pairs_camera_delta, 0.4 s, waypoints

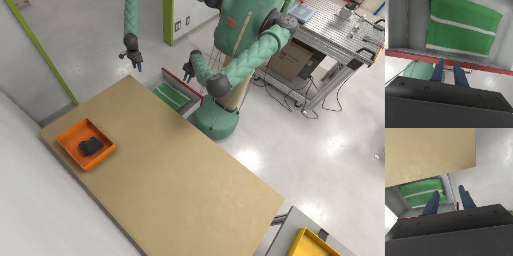R -387 -421 1383, -4 54 84, -75 -57 33, 46. L -45 -358 1481, -33 61 72, -73 -65 22, 24. Base. Camera 1924, 10 -50 -86

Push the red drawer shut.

R: position x=-80 y=-17 z=-46 rotation rx=+1.7 ry=-2.4 rz=+1.6 grip=+4 | L: position x=+8 y=-51 z=+63 rotation rx=-8.6 ry=-4.4 rz=+0.3 grip=-4 | base forward=+0 left=+0 turn_left=+0.0
